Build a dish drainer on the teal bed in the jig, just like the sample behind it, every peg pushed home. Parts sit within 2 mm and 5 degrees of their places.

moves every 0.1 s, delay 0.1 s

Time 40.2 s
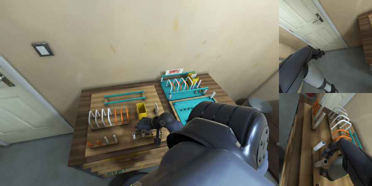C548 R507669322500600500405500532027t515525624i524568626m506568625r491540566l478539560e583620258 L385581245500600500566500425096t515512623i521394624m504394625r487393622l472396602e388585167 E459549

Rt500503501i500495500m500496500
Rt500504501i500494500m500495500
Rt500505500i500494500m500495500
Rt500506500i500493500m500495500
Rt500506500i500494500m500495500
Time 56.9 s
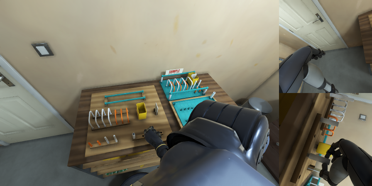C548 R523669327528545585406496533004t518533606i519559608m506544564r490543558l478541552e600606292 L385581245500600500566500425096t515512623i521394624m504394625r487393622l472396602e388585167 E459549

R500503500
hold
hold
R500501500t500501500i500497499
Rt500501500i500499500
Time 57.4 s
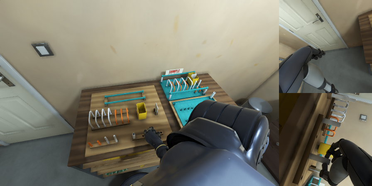C548 R523671327528545585406496533004t517533606i519559608m506544564r490543558l478541552e600606292 L385581245500600500566500425096t515512623i521394624m504394625r487393622l472396602e388585167 E459549

Rt500498500i500501500
Rt500497500i500502500
Rt500495499i500504499
Rt500493500i499508499m500500502r500499502l500499501
Rt500495500m500499506r500498503l500499504
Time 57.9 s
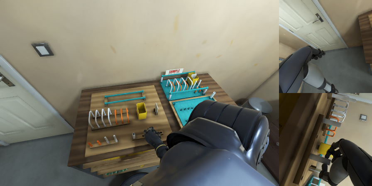C548 R523671327528545585406496533009t517529606i518562608m506544564r490543558l478541552e599606292 L385581245500600500566500425096t515512623i521394624m504394625r487393622l472396602e388585167 E459549

Rt500498501m500499507r500499503l500499503
Rm500500506
Rt500501500m500500504r500500502l500500502
R499498497m500500503r500500502
R497495491
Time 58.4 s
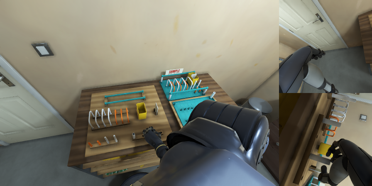C548 R523671327528545585406496533015t517525607i517568608m506544572r490541561l478540555e599606292 L385581245500600500566500425096t515512623i521394624m504394625r487393622l472396602e388585167 E459549

R496493486r500500502l501500502
R496492485r500500502
R496494488r500500502
R498497494r500500502l500500501
hold
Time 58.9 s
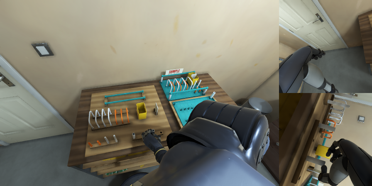C548 R521668321528545585406496533015t517526606i517568608m506543574r490541564l478540558e599607289 L385581245500600500566500425096t515512623i521394624m504394625r487393622l472396602e388585167 E459549

Rr500499501
Rr500499501l501499501
R499496502
R498488506
R496478512
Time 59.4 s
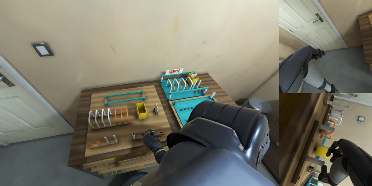C548 R520666321528545585406496533015t517526606i517568608m506543574r490540566l479539560e600607289 L385581245500600500566500425096t515512623i521394624m504394625r487393622l472396602e388585167 E459549

R494468518
R493464520
R494470516
R496481509
R499492504
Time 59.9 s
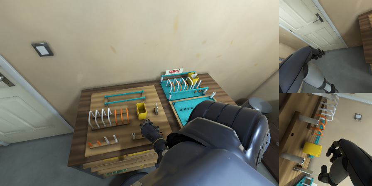C548 R518652329528545585406496533015t517526606i517568608m506543574r490540566l479539560e602603295 L385581245500600500566500425096t515512623i521394624m504394625r487393622l472396602e388585167 E459549

R500498501
hold
hold
hold
R497499501500499502500
R493497503500498505500
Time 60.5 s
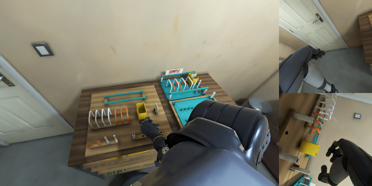C548 R517650330528545585406496533015t517526606i517568608m506543574r490540566l479539560e602602296 L385581245500600500566500425096t515512623i521394624m504394625r487393622l472396602e388585167 E459549

R488494505501497508500e500500499
R483492507501495512500e501500497
R478489508500494515500e501500498
R474485509500492518500e500499499
R470482509499489520500e500499499
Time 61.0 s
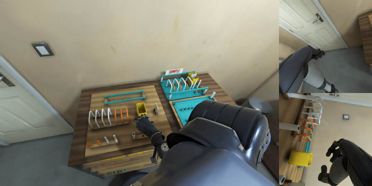C548 R508646333511548587406476525015t517526606i517568608m506543574r490540566l479539560e602602296 L385581245500600500566500425096t515512623i521394624m504394625r487393622l472396602e388585167 E459549

R468481507498487520500e501499500
R468479505497485520500e501500500
R468478503496483520500e501499499
R470479500495481518500e501499499
R473481497493480514500e501499499
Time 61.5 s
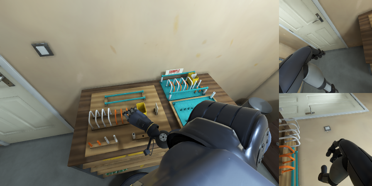C548 R488634336466549580419442501015t517526606i517568608m506543574r490540566l479539560e602602295 L385581245500600500566500425096t515512623i521394624m504394625r487393622l472396602e388585167 E459549

R477485495491479510500e501499499
R482489493490479507500e501499499
R488495493488480502500e502499498
R495501494486482497500e502499498
R502507496485484493500e502498499
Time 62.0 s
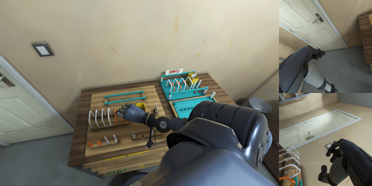C548 R478630332439557554427433487015t517526606i517568608m506543574r490540566l479539560e602602294 L385581245500600500566500425096t515512623i521394624m504394625r487393622l472396602e388585167 E459549

R509512499484488488500e502498499
R515514503484492485500e501499499
R522518508483497481500e501499498
R527518510483501481500e501499498
R530516512485504481500e501499497
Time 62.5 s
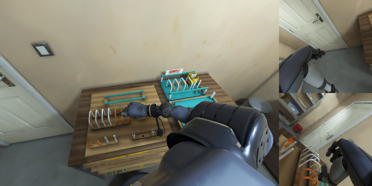C548 R488639333453585523412453494015t517526606i517568608m506543574r490540566l479539560e604601293 L385581245500600500566500425096t515512623i521394624m504394625r487393622l472396602e388585167 E459549

R532515513486507480500e501500498
R533512514487510481500e501500498
R533510514489511483500e501500498
R531507513491512485500e501499499
R527505511492511486500e500500500
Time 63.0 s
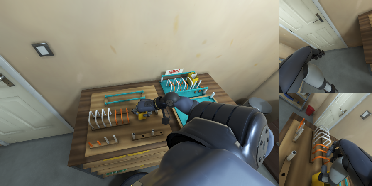C548 R506646339485599507403484518015t517526606i517568608m506543574r490540566l479539560e604600292 L385581245500600500566500425096t515512623i521394624m504394625r487393622l472396602e388585167 E459549

R523503509494510489500
R518501508496509491500
R513501505497506494500e500500500
R508500503498503497500
hold
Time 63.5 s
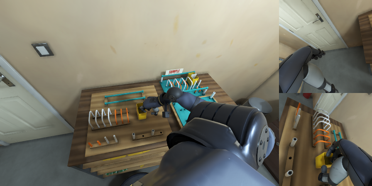C548 R515647342499600500405499531015t517526606i517568608m506543574r490540566l479539560e604600292 L385581245500600500566500425096t515512623i521394624m504394625r487393622l472396602e388585167 E459549

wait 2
Rt500499501i500501502m500500501
Rt501494509i500508511m499501512
Rt501481517i501522517m499511532
Rt500470516i504532514m499540547
Rt498469508i504525506m501559538
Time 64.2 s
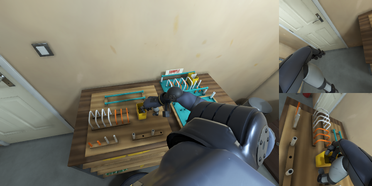C548 R516647343500600500405500532049t518509623i518591625m505553607r490540566l479539560e604600292 L385581245500600500566500425096t515512623i521394624m504394625r487393622l472396602e388585167 E459549

Rt499480501m501545520
Rt498491498i504505499m501526502
Rt499497499m500511499
hold
R501501498t499508501i501491501m500490500
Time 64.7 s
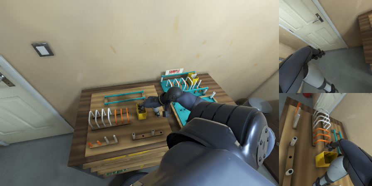C548 R516647343499600500405500532096t515488623i524606624m506605625r490540566l479539560e604600292 L385581245500600500566500425096t515512623i521394624m504394625r487393622l472396602e388585167 E459549

R502501494t500516501i500485501
R505504484500500499500t500515501i500486501m500488500
R510509471t500512500i500489500m500488500
R513519464t500513500i500489500m500488500
R513530465t500514500i500490500m500488500
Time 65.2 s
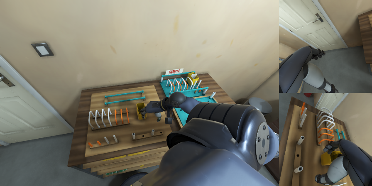C549 R519650334500600500405500532067t515505624i524588626m506588625r490540566l479539560e607599285 L385581245500600500566500425096t515512623i521394624m504394625r487393622l472396602e388585166 E459549

R509531474t500512500i500489500m500488500
R505523487t500510500i500488500m500488500
R501513496t500509500i500488500m500489500
Rt500504500i500493500m500495500
Rt500503500i500497500m500497500
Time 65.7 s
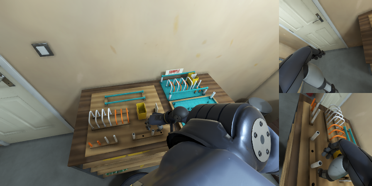C548 R522662325500600500405500532032t515523625i524570626m506569625r490540566l479539560e608599272 L385581245500600500566500425096t515512623i521394624m504394625r487393622l472396602e388585167 E459549

Ri500498500
Rt500508499i499495499m500495499r500500498l500500499
Rt500502500i500500499m501500500r500501500l500501500
Ri500501500m500501500r500501500l500501500
R500500501r500500501l500500501
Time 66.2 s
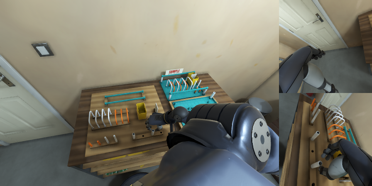C548 R522661325500600500405500532023t515528624i523566625m506566625r490540566l479539559e608599272 L385581245500600500566500425096t515512623i521394624m504394625r487393622l472396602e388585167 E459549

hold
hold
hold
R500507500
R500515500
R501519500
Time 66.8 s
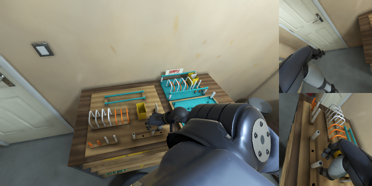C548 R522663325500600500405500532027t515526625i524568626m506568625r490540566l478539560e607600272 L385581245500600500566500425096t515512623i521394624m504394625r487393622l472396602e388585167 E459549

R500517499501500500500
R500511499
hold
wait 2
Rt500506500i500494500m500495500
hold
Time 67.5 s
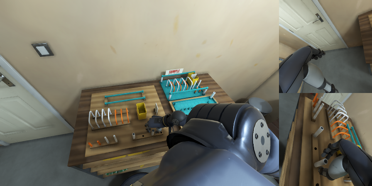C548 R522669325500600501405500532027t515526625i524568626m506568625r490540566l478539560e606602272 L385581245500600500566500425096t515512623i521394624m504394625r487393622l472396602e388585167 E459549

Rt500506500i500494500m500495500
Rt500505500i500494500m500495500
Rt500505500i500494500m500495500
Rt500505500i500494500m500495500
Rt500500499i500499499m500495500
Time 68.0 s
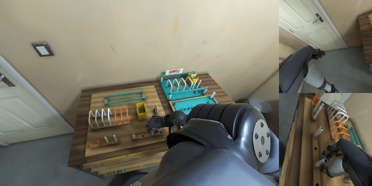C548 R522669325500600501405500532012t515533625i524559626m506560625r490540566l478539560e606602272 L385581245500600500566500425096t515512623i521394624m504394625r487393622l472396602e388585167 E459549

Rt500500499m500495500
Rm500495500
Rt501506499i499496499m500500499r500500499l501500499
Rr500500498l501500498
Rr500500497
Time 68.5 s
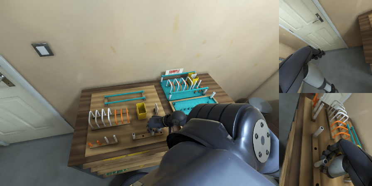C548 R522669325500600501405500532010t515532625i524558625m506555626r490540566l479539560e606602272 L385581245500600500566500425096t515512623i521394624m504394625r487393622l472396602e388585167 E459549

Rt500505499m500499499l500500498
hold
hold
Rt501503500i500498500r500499500l500501499
hold
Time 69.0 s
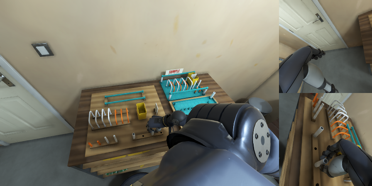C548 R522669325500600501405500532009t514533625i524558626m506557625r490540564l479540557e606602272 L385581245500600500566500425096t515512623i521394624m504394625r487393622l472396602e388585167 E459549

Rt501503499
Rr500499500
Rm500499500
Ri499499499
hold
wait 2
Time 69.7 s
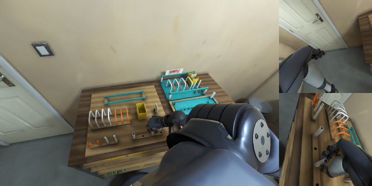C548 R522669325500600501405500532010t515533625i524559626m506557625r490538564l479540556e606602272 L385581245500600500566500425096t515512623i521394624m504394625r487393622l472396602e388585167 E459549

hold
R500496500
R500490500
R500479501e504495499
R500470503e505493502
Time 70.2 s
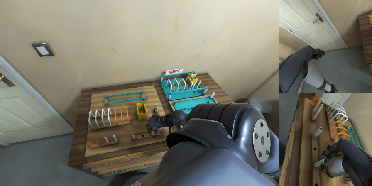C548 R522666325500600501405500532010t515533625i524559626m506557625r490538564l479540556e607600271 L385581245500600500566500425096t515512623i521394624m504394625r487393622l472396602e388585167 E459549

R501463513500502500500
R502461526500503500500
R505463542499505500500
R509466555499506500500
R516476561500507500500
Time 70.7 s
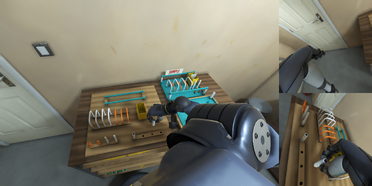C548 R523649336500600500407500536010t515533625i524559626m506557625r490538564l479540556e609597280 L385582245500600500566500425096t515512623i521394624m504394625r487393622l472396602e388585167 E459549

R522486560500508500500
R530493555500509500500
R536495550501509500500
R543498543501508500500
R549502538501508500500
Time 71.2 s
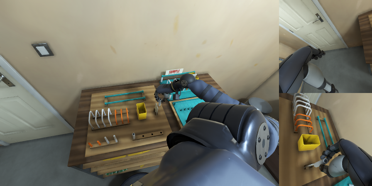C548 R536641366500600500413500550010t515533625i524559626m506557625r490538564l479540556e609593294 L385582245500600500566500425096t515512623i521394624m504394625r487393622l472396602e388585167 E459549

R555514532500508500500
R557525527500508500500
R549533519501506499500
R536535511501504499500
R520527505
